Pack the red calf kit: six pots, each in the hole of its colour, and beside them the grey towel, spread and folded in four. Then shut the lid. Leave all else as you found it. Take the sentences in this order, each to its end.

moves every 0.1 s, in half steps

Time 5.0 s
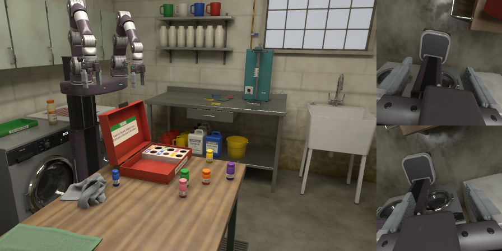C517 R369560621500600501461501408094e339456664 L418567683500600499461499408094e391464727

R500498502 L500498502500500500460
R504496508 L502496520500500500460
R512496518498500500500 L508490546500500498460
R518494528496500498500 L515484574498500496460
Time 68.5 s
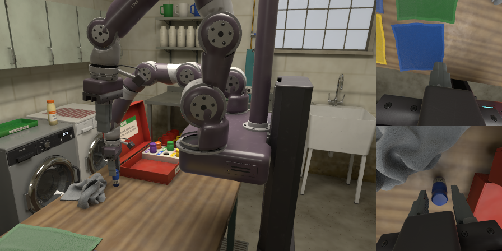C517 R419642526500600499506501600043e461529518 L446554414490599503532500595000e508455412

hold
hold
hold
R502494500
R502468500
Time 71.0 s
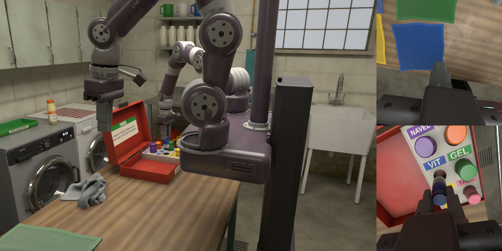C517 R469625594500600499550501586027e494511563 L446554415490599503532500595000e508455412

R502504504502502500500
hold
hold
hold
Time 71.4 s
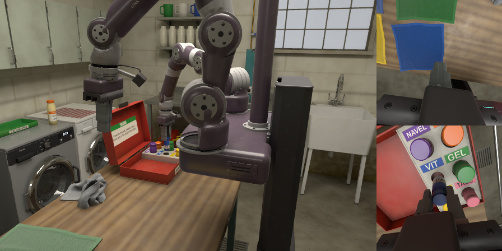C517 R469627596500600500551500586027e494511563 L446554415490599503532500595000e508455412

hold
R498508494
R494516492
R496522494
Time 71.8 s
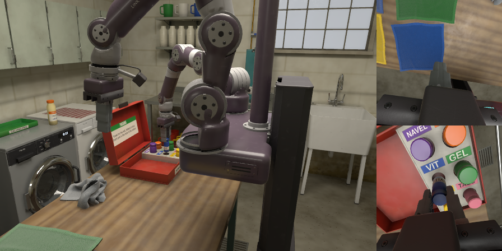C517 R469629595500600500551500586027e493513563 L446554415490599503532500595000e507455412

R500526496
R500528498
R500528498
R500528498
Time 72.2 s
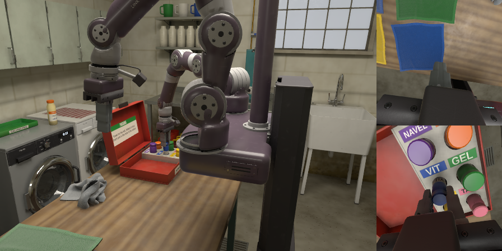C517 R469636595500600500551500586027e492519564 L446554415490599503532500595000e508455412

R502524498
R502514498
hold
hold
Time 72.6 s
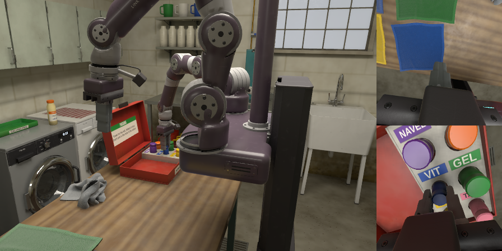C517 R469640595500600500551500586027e492522565 L446554415490599503532500595000e508455412

hold
hold
hold
R500496496
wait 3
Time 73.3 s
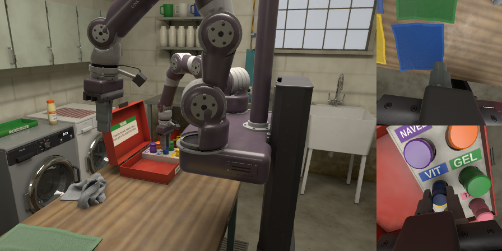C517 R468640595500600500551500586027e492522565 L446554415490599503532500595000e508455412

R502498498500500500511 L502498498500500500540
L502500498500500500540
L502500496500500500540
L502500496500500500520
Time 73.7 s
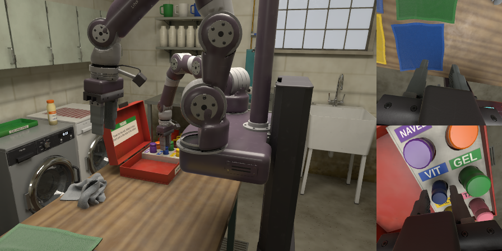C517 R469640595500600500551500586038e492522565 L446554415490599503532500595040e507455412

hold
L502498498
R502484498 L492506508500502502500
R502460498502500500500 L476522522498504504500
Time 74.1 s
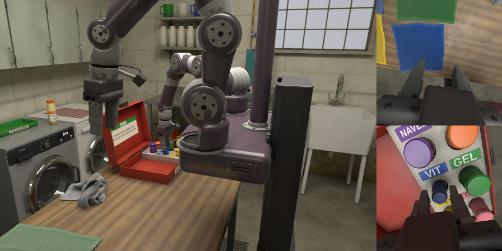C517 R469638595500600500551500586038e492521564 L446554416489599503533501595049e507456412

R502438494 L460540538498508506500
R500422484 L448552552500512508500
R500426466502496500500 L440558560502512508500
R498446440506490504500 L440560562504512508500
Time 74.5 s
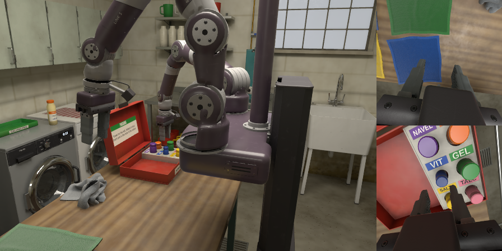C517 R468624591499600502550499587038e493507560 L434565427486599502539504592049e490459416

R495464420508486508500 L440560562504514510500
R495476410510486510500 L440560562504514510500
R495482408510486510500 L440558562506514510500
R493484406508486512500 L439560564506514510500
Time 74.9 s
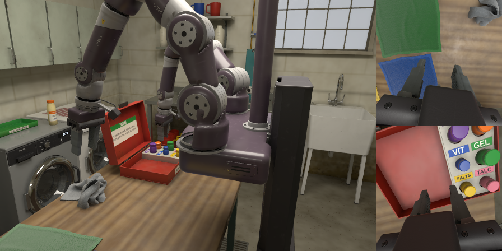C517 R467618573492599509541495591038e491494549 L421579441481598506548504587049e472467424

R493484408506486512500 L439560566504514510500
R493484408508488512500 L441562566504514510500
R493484404508488514500 L441560564504514510500
R493484404506486516500 L441560564504514510500
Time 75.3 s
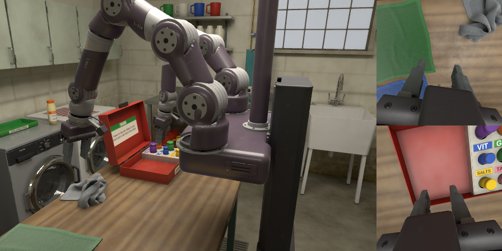C517 R466614554481597515532492594038e488488537 L407593456476597510557506582049e458481433

R493484406504486516500e492488442 L442562562504512510500e470538522
R493484408502486518500 L444564562506510510500e452572540
R493484406500484518500 L443566564506508510500
R493484408500482518500 L443564566506508512500
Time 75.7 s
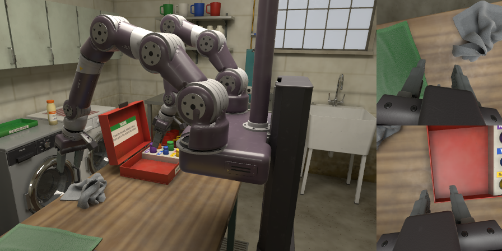C517 R464610534467593515523492597038e485486524 L394607470471595515563507578049e447497442

R495484408498482520500 L445566564508506514500
R493482406496482520500 L447566564508506514500
R493482410494482518500 L450566562510508512500
R495484416494482518500 L448566562514510510500
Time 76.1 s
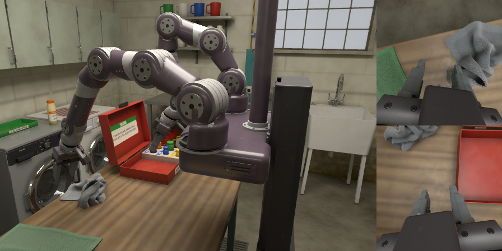C517 R463606514453588509511496599038e483486510 L382622484464591522566508575049e441518449

R497488430494484514500 L456556552516510506500
R498490448494488510500 L466544542520510502500
R498494468496492506500 L478526528516510500500
R500498486 L490508512508506502500
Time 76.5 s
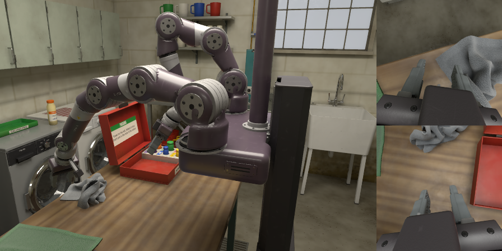C517 R462604502446584502502499600038e482487502 L374633494466587534571501570049e439536449

R502498496
hold
hold
hold
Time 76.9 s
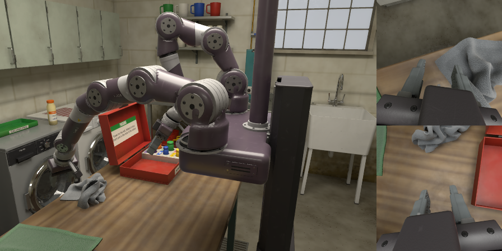C517 R462604502446584501501500600038e483487501 L373633494465587536572500570049e439537448

hold
R502502500 L502496498
hold
L504496498
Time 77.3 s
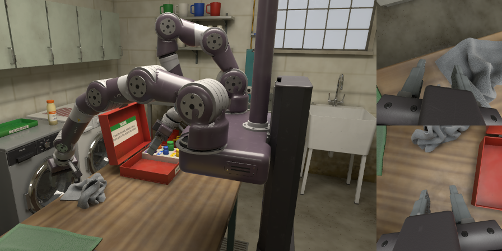C517 R462605502446584501501500600038e482487502 L373633494465587536572500570049e439537448

L504498498
hold
hold
R502508500e506510502 L502508498e500514498
R502526500e506526502 L502526498e500530498
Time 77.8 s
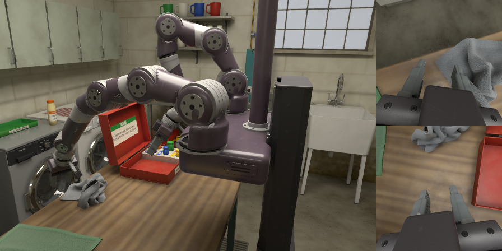C517 R462606502446584501501500600038e482488502 L373634494465587536572500570049e440538448

R502538500e504538502 L502536500e498540500
R500538498e502540500 L502536500e500542500
R500530498e500532500 L502530498e500534498
R502516500e498518502 L502516498
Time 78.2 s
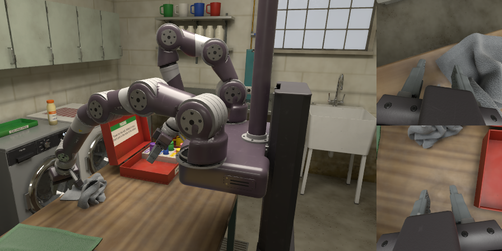C517 R462614502446584501501500600038e483496502 L373642494465587536572500570049e439546448

Re498506502
hold
hold
L502498500
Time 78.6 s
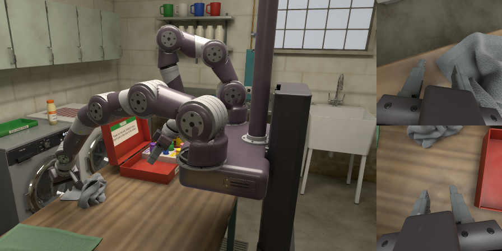C517 R462614502446584501501500600038e483497502 L373643494465587536572500570049e439547448

hold
L496508512502500500500
L486520528
L486528526
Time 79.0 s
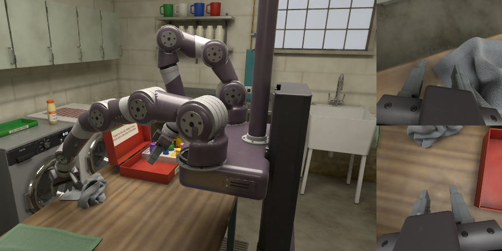C517 R462614502446584501501500600038e483497502 L372645497465586536572500569049e439552449

L492530516
L496530508
L498530504
L500522502
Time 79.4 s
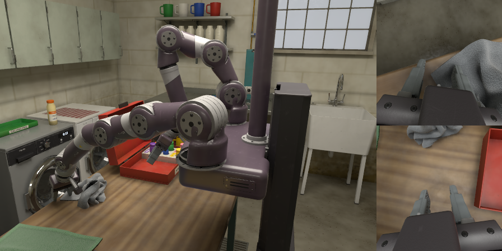C517 R462614502446584501501500600038e483497502 L369652500465586537572499569049e441566449

hold
hold
R500500500
L504508498498500500460
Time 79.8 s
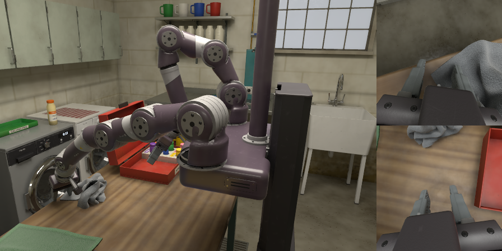C517 R462614502446584501501500600038e483497502 L369652500465586537572499569049e441568449

L504508498498500500460
L504508498498500500460
L504508496498498500491
L504508494498498500495
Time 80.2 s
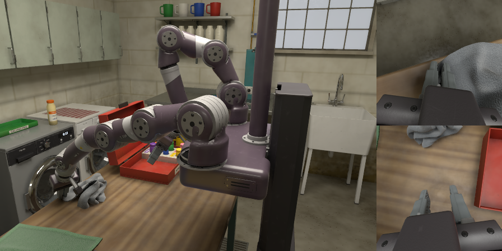C517 R462615502446584501501500600038e483497502 L369652500465586537572499570009e442569449

L504508496500500500495
hold
L506508496
hold
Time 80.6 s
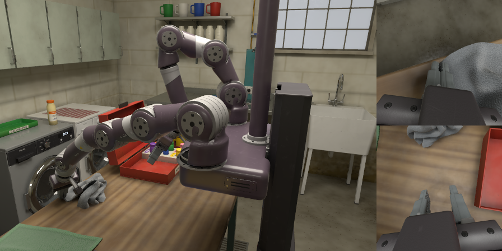C517 R462615502446584501501500600038e483497502 L369652500465586537572499570005e442568449

hold
R500498500500500500540 L518484498486506500490
R500498500500500500540 L532458498472512502500
R502498500500500500540 L540436502470518502500
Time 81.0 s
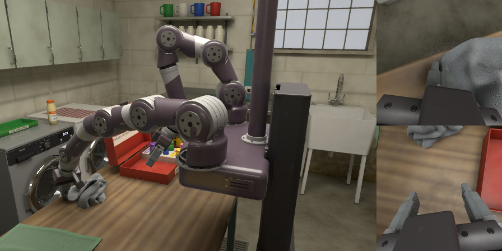C517 R462615502446584501501500600079e483497502 L372649500466589530574506566004e441558452

L546426502470522498500
L546424500474526494500
L544422500478530492500
L542424500482530490500
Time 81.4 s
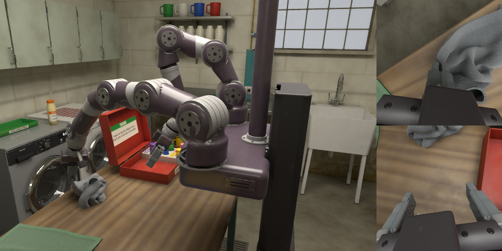C517 R462614502446584501501500600094e483497502 L381633501472594519586516549004e443538457

L540426500484530488500
L540426500484530488500
L540424500486530492500
L536426500490530498500
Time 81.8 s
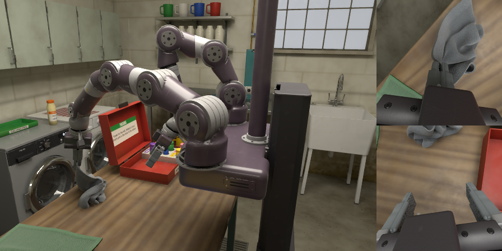C517 R462614502446584501501500600094e483497502 L390615502482598513596514524004e447524458

L532428500494534502500
L530430500496534504500
L528430500496534506500
L528430502496534506500
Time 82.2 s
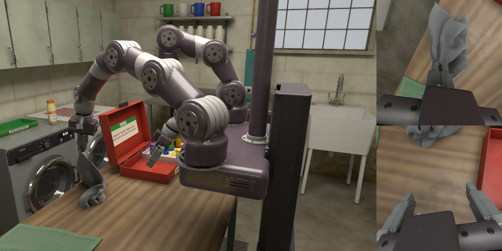C517 R462614502446584501501500600094e483497502 L396600502481597515598519499004e452510456

L528428502496534506500
R502498500 L528430500496534508500
L528430500496534508500
L528430500496534508500
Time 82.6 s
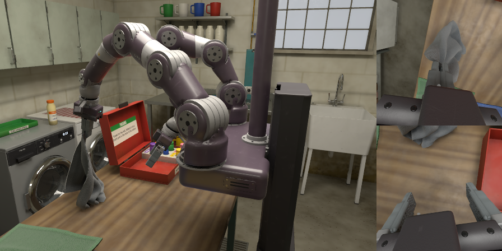C517 R462614503446584501501500600094e483497502 L402585502479596517593525474004e459498453

L528430500496534510500
L526432500498534510500
L526432500500532512500
L526434500500530512500
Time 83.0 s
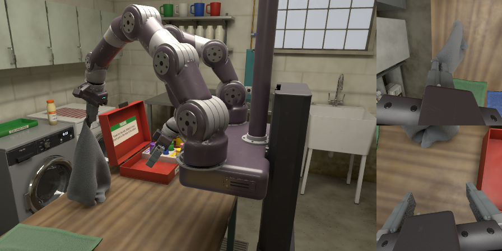C517 R462614502446584501501500600094e483497502 L407570503475594522581533451004e467487448

R500498498500500502500 L526434502498532512500
L524432502498532514500
R502498500 L524432500498530514500
L526436500498530514500
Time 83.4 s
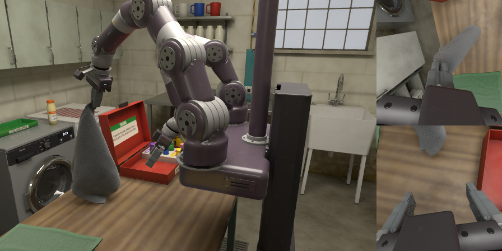C517 R462614503445584501501500600094e483497502 L413555503471592527563540433004e475480443

L524440502498528512500
L518472500496518506500
L508504500494510500500
L502524500492504496500
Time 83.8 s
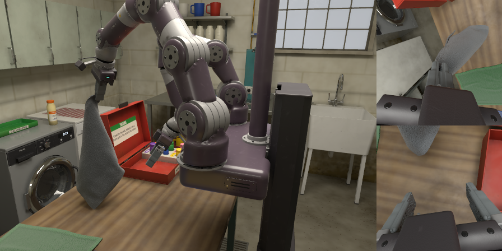C517 R462614502445584501501500600094e483497502 L416551503471592528553539425004e479477441

L502532500494502494500
L502532498494500494500
R502498498 L504528496494500494500
L504516498
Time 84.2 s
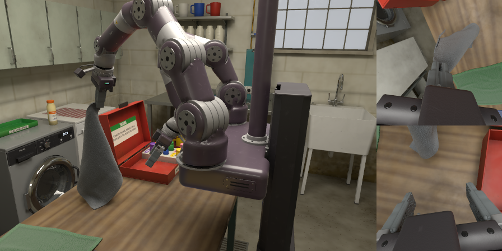C517 R462614503445584501501500600094e483497502 L416559503476594524554533423004e476480444

hold
hold
hold
hold
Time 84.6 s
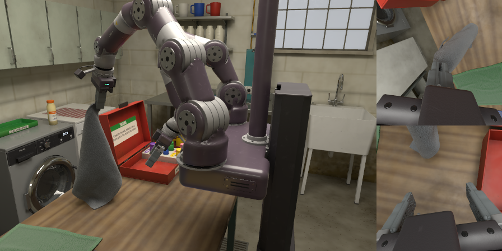C517 R462614503445584501501500600094e483497502 L416559503476594524554533423004e475480444

hold
hold
hold
hold
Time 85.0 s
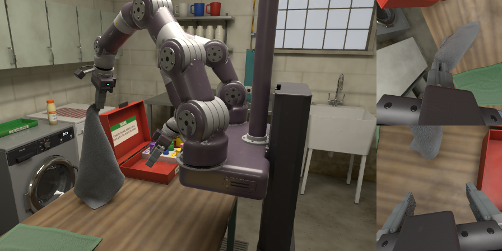C517 R462614503445584501501500600094e483497502 L416559503476594524554533423004e475480444

hold
hold
hold
hold
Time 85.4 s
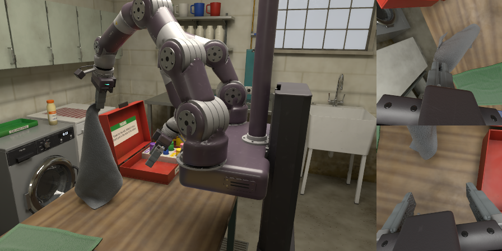C517 R462614503445584501501500600094e483497502 L416559503476594524554533423004e475480444

hold
hold
hold
hold
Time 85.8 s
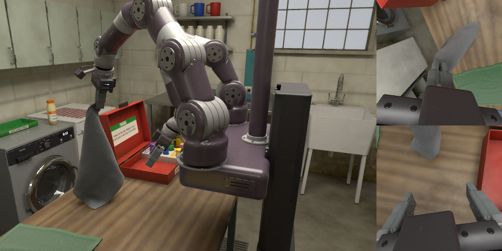C517 R462614503445584501501500600094e483497502 L416559503476594524554533423004e475480444

hold
hold
hold
hold
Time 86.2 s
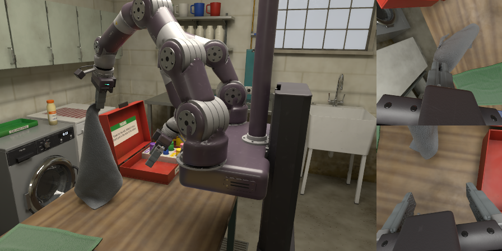C517 R462614503445584501501500600094e483497502 L416559503476594524554533423004e475480444

hold
hold
hold
hold
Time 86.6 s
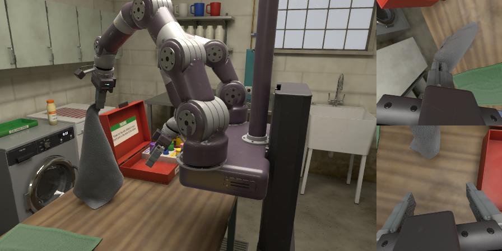C517 R462614503445584501501500600094e483497502 L416559503476594524554533423004e475480444

hold
hold
hold
hold
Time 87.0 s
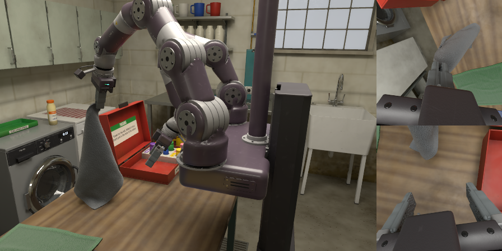C517 R462614503445584501501500600094e483497502 L416559503476594524554533423004e475480444

hold
hold
hold
hold
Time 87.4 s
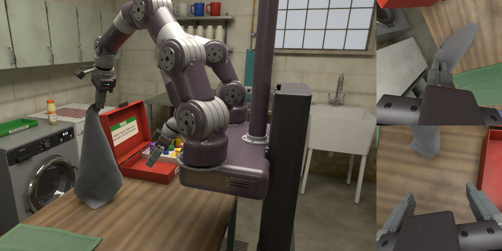C517 R462614503445584501501500600094e483497502 L416559503476594524554533423004e475480444

hold
hold
hold
hold
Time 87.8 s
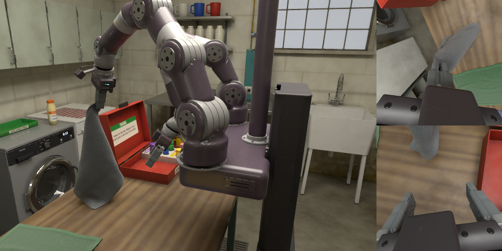C517 R462614503445584501501500600094e483497502 L416559503476594524554533423004e475480444

hold
hold
hold
hold
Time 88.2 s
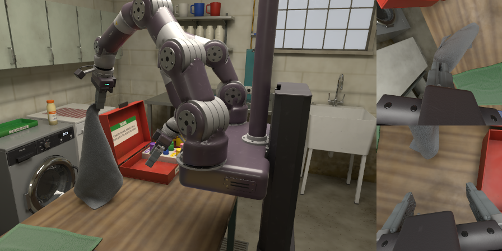C517 R462614503445584501501500600094e483497502 L416559503476594524554533423004e475480444

hold
hold
hold
hold
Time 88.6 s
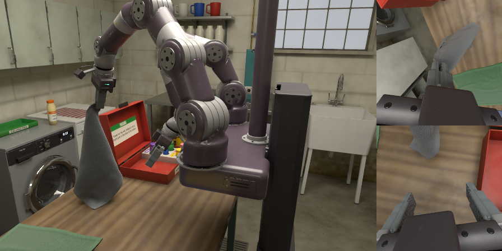C517 R462614503445584501501500600094e483497502 L416559503476594524554533423004e475480444

hold
hold
hold
hold
hold
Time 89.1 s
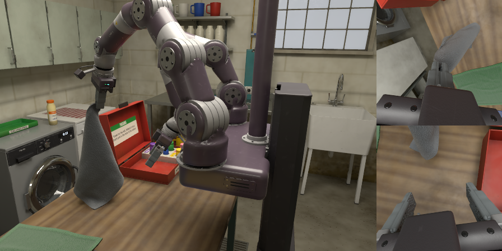C517 R462614503445584501501500600094e483497502 L416559503476594524554533423004e475480444

R474502508500494504460
R444506518498486510460
R424510527498480514460
R410510531498478518488
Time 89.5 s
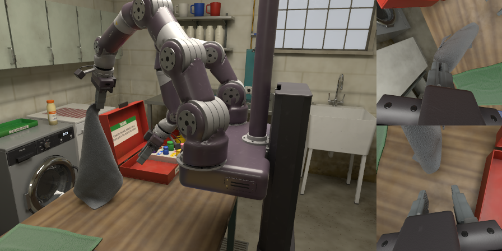C517 R448617507439579493490501599042e480500510 L416559503476594524554533423004e475480444

R404510533498476520500
R404510531498476520500
R404510531496476518500
R410510529496478518500
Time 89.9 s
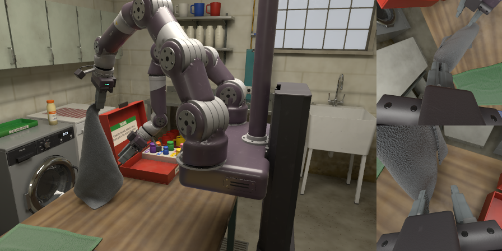C517 R426620513431570479472501596042e476508522 L416559504476594524554533423004e475480444

R430506523498482516500 L502498498498500498500
R450502516500486512500
R474500508 L504498496500500500500
hold
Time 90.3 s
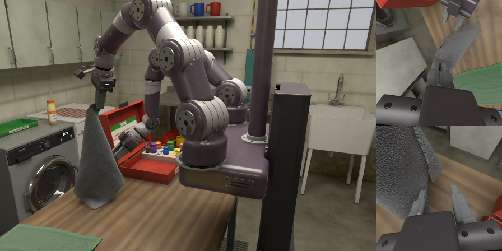C517 R417621516429565472464500593042e473515527 L416559504476594523555533423004e475480444

hold
L502498498
hold
hold
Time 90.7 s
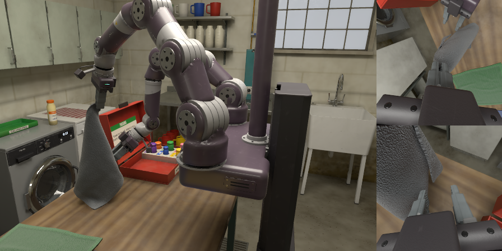C517 R417621516429564473464500593042e473515527 L416559504476594523555533423004e475480445

hold
hold
R502498498
hold
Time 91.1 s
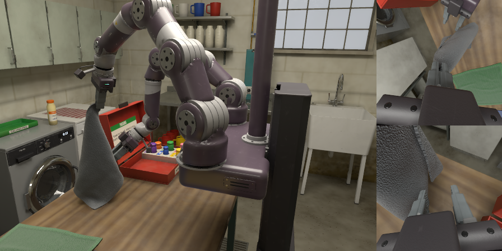C517 R417621516429564473464500593042e473515527 L416559504476594523555533423004e475480444

hold
hold
hold
hold
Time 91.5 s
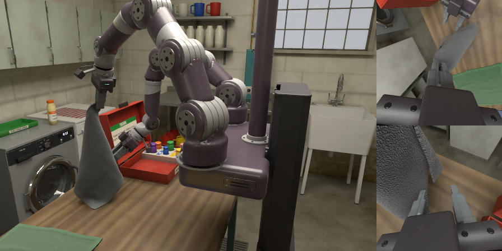C517 R417621516429564473464500593042e473515527 L416559504476594523555533423004e475480444

hold
hold
hold
hold
